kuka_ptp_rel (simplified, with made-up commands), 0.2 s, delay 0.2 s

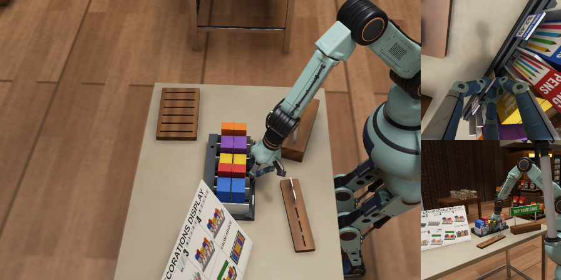R joints -29 30 110 -32 20 57, 462 236 44, 29 2 -96, 96 1 29, 3, tips 0 -10 147, 7 6 146, -8 6 146. Torso joints 281. Base. Camera 494 1274 1389, 7 -65 -75, -100 -8 -2

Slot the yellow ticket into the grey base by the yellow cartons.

PTP_REL {A1 -0.40, A2 -1.26, A3 0.61, A4 -1.35, A5 0.81, A6 1.35}
GRIP(13.3)
SET_thumb({thumb_x 0.0, thumb_y -0.9, thumb_z 0.3})
SET_index({index_x 1.5, index_y 0.3, index_z -0.3})
SET_middle({middle_x -1.1, middle_y 0.6, middle_z 0.1})
